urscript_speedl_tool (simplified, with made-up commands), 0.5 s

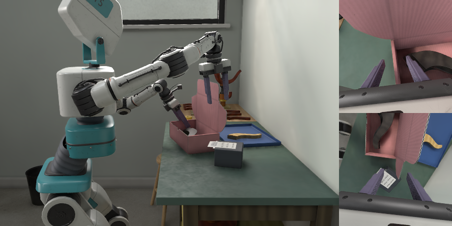R 212 225 1275, 13 99 8, 94 -15 29, 70. L 83 413 1564, 52 84 16, 29 0 -96, 66. Base. Camera 1270, 0 22 98, 100 1 0

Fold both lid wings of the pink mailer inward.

right: speedl(in_tool([0.000, 0.000, 0.000, 0.00, 0.00, 0.00]), a=5)
right: rq_move(115)
left: speedl(in_tool([0.015, -0.019, -0.120, -0.07, 0.01, 0.23]), a=5)
left: rq_move(124)
set_base([0.000, 0.000, 0.000])
